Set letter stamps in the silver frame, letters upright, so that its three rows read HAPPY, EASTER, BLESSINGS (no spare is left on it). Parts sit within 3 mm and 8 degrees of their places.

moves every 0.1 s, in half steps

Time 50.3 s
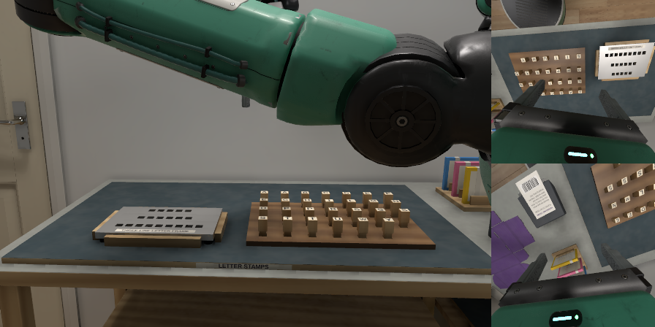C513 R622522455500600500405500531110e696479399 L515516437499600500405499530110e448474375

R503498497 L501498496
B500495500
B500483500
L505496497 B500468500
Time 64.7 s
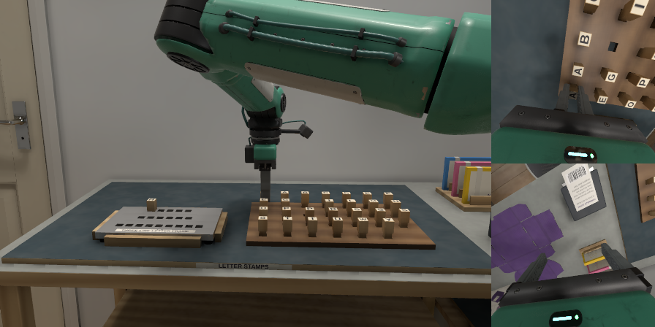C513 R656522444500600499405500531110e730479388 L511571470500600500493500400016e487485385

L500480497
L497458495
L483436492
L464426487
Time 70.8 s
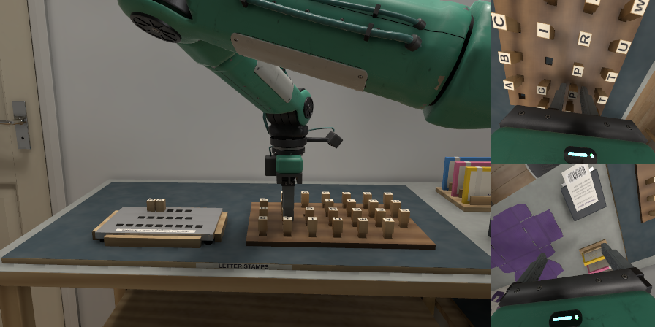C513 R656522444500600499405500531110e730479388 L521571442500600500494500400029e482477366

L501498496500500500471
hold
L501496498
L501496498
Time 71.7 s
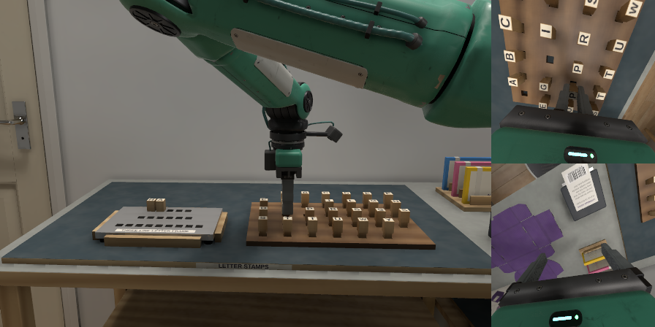C513 R656522444500600499405500531110e730479388 L520567442500600500494500400016e482474365

L458428507
L428446514
L408472519
L398490521
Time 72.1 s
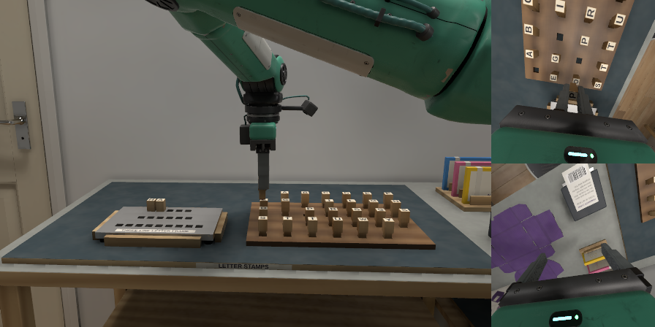C513 R656522444500600499405500531110e730479388 L506556445501600500494500400016e482469360

L398498521e497510503
L398498518
L398498518
L398498521
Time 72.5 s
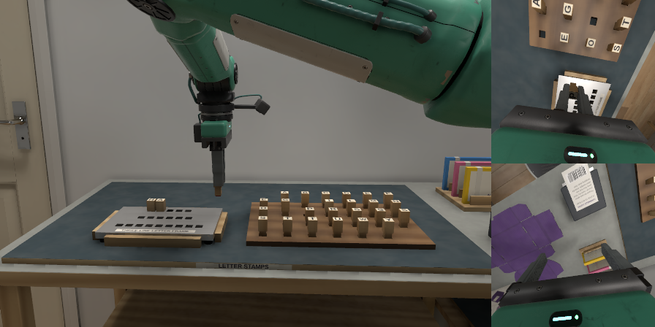C513 R656522444500600499405500531110e730479388 L484555450501600500494500400016e482472360

L398502521
L405514519
L419526515
L450532508
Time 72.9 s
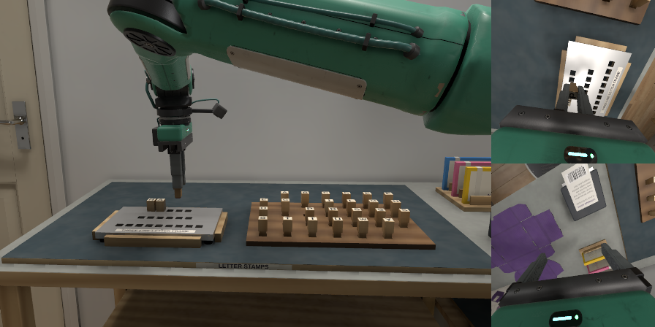C513 R656522444500600499405500531110e730479388 L463559454501600500494500400016e480482365

L479530504
L496516499
hold
hold
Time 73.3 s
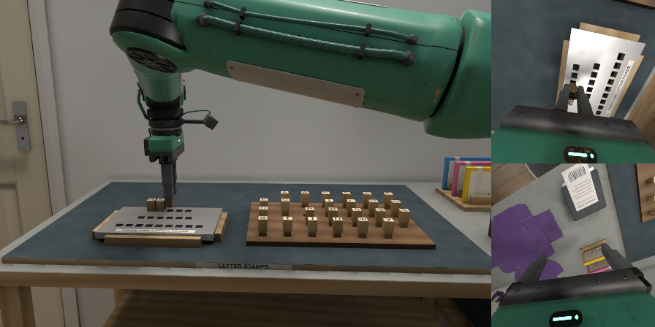C513 R656522444500600499405500531110e730479388 L460563455500600500494500400016e479485366

hold
L503506497
L503514497
L503522497
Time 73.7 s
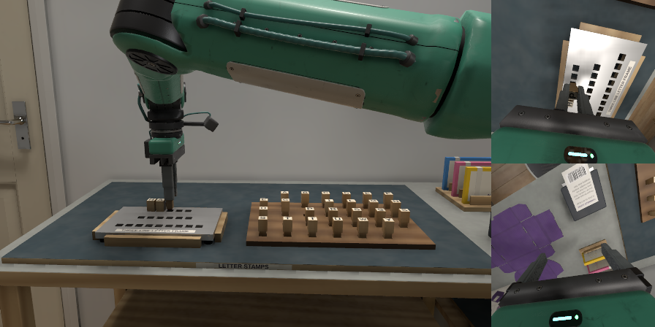C513 R656522444500600499405500531110e730479388 L460565455500600500494500400016e479486366

L501524498
L503522497
L503516497
hold
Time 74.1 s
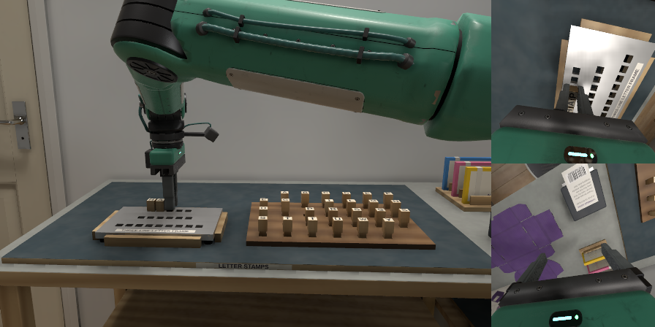C513 R656522444500600499405500531110e730479388 L460570455500600500494500400016e479488367

L503500497
hold
hold
L503498497500500500513
hold
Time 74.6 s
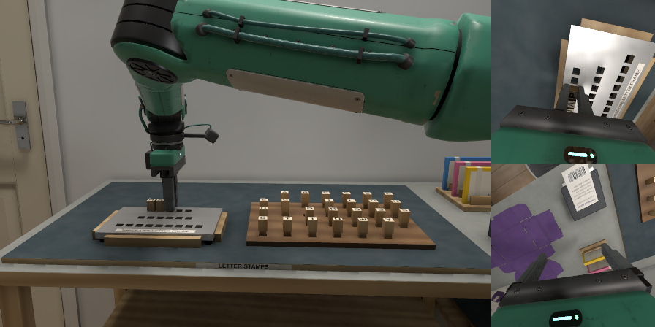C513 R656522444500600499405500531110e730479388 L460570455500600500494500400026e479488367

hold
L500496497
L500484497
L503464497
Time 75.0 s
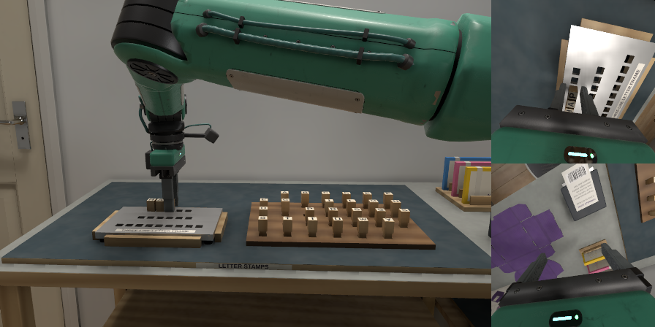C513 R656522444500600499405500531110e730479388 L460570455500600500494500400029e479488367

L526452493
L564454484e507454485
L592466479
L606484477
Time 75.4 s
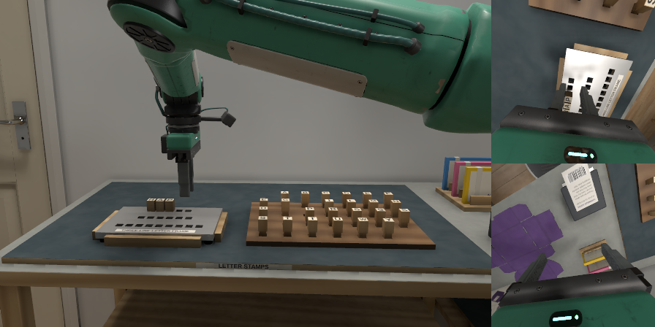C513 R656522444500600499405500531110e730479388 L472561453500600500494500400029e480478364

L610496475
L608498477
L610496475
L610496475
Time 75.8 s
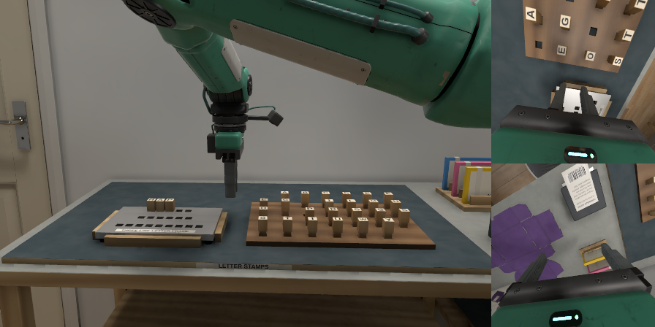C513 R656522444500600499405500531110e730479388 L495561448500600500494500400029e482473361

L610498475e504496511
L608498477e503502518
L606498477
L603502477
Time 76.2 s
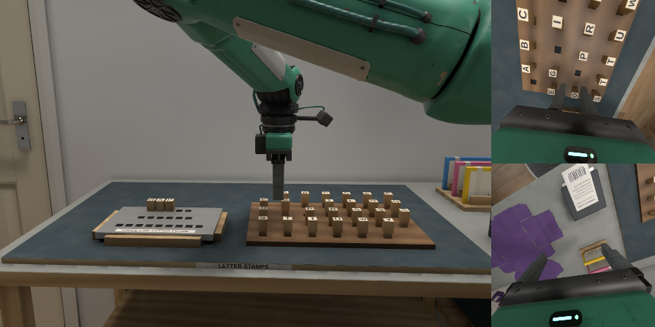C513 R656522444500600499405500531110e730479388 L519561444499600500494500400029e483472364

L586506479
L557510487
L530510491
hold
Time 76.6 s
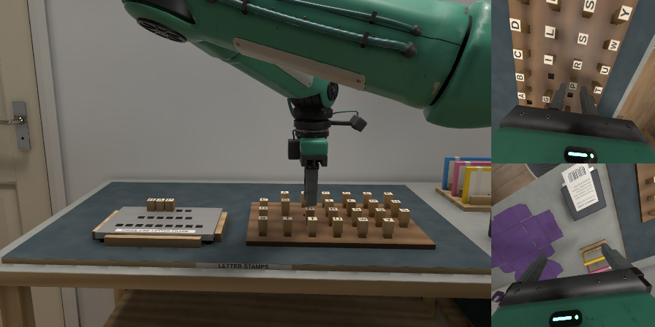C513 R656522444500600499405500531110e730479388 L532563441500600500494500400029e482477368

L503500497
hold
hold
hold
L500514497
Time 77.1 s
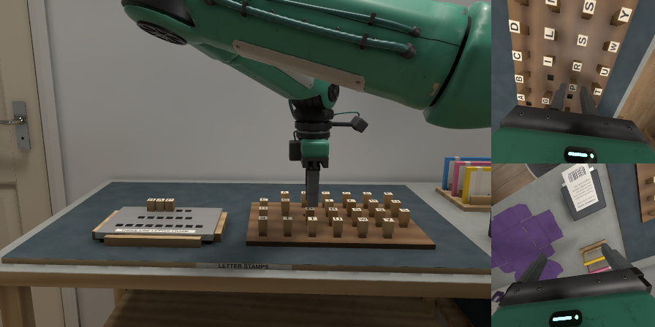C513 R656522444500600499405500531110e730479388 L532563441500600500494500400029e482477368

L500528497
L501532498
L501526498
L501516498
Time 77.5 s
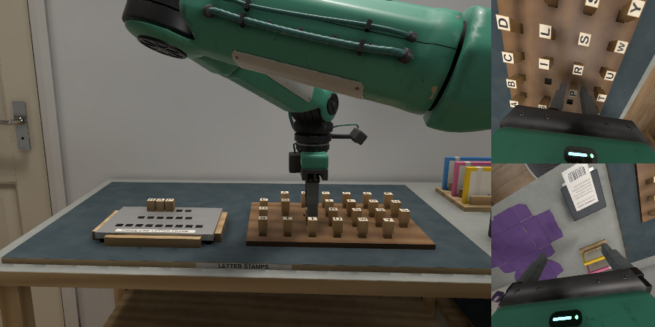C513 R656522444500600499405500531110e730479388 L532570441500600500494500400029e482481370

hold
L501498496
L501498496501500498471
hold
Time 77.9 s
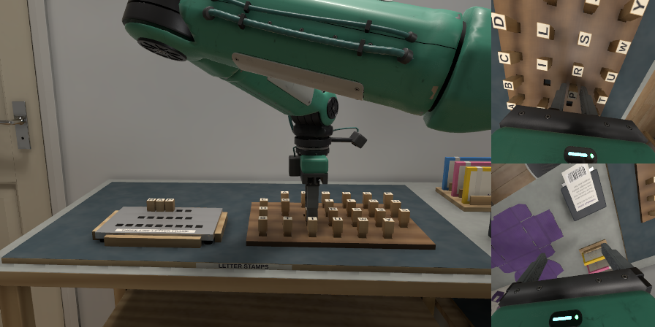C513 R656522444500600499405500531110e730479388 L532571441500600500494500400017e481482370

hold
hold
hold
hold
L500474497
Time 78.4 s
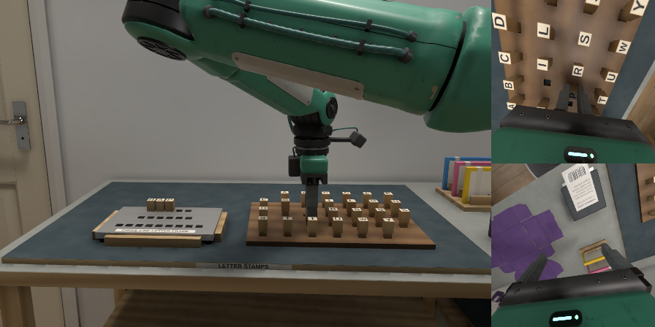C513 R656522444500600499405500531110e730479388 L532571441501600500494500400016e481481370

L496450499
L473432502
L445428507
L418448513
